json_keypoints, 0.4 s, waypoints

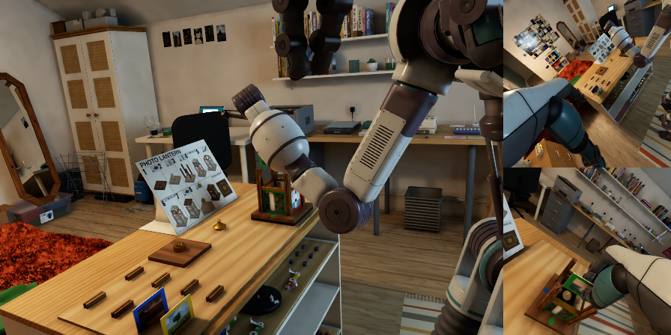R 465 -565 251, -8 -7 -99, -35 -93 10, 0, tips 22 50 152, 33 67 154, 10 67 153. L 247 454 572, 0 0 -100, -71 70 0, 119, tips 22 14 152, 30 -130 154, 6 -130 154. Base. Camera 294 758 568, 17 -95 -25, -98 -16 -8
{"right": {"points": [474.5, -556.4, 370.7, 468.4, -556.0, 250.4, 461.4, -574.6, 252.4], "thumb": [21.7, 49.9, 152.3], "index": [32.8, 66.8, 154.1], "middle": [9.5, 66.8, 153.5]}, "left": {"points": [246.8, 453.6, 691.6, 197.5, 503.1, 571.8, 296.4, 405.4, 571.5], "thumb": [21.5, 13.7, 151.9], "index": [29.9, -129.6, 153.6], "middle": [5.8, -130.2, 154.5]}, "base": [0.0, 0.0, 0.000]}

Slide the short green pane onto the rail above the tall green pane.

{"right": {"points": [472.7, -554.2, 361.5, 468.1, -555.1, 241.2, 461.3, -573.8, 243.2], "thumb": [23.7, 69.9, 144.2], "index": [31.2, 57.3, 150.2], "middle": [8.2, 57.1, 148.7]}, "left": {"points": [246.9, 453.1, 692.0, 197.5, 502.5, 572.2, 296.4, 404.8, 571.8]}, "base": [0.1, 0.0, 0.000]}
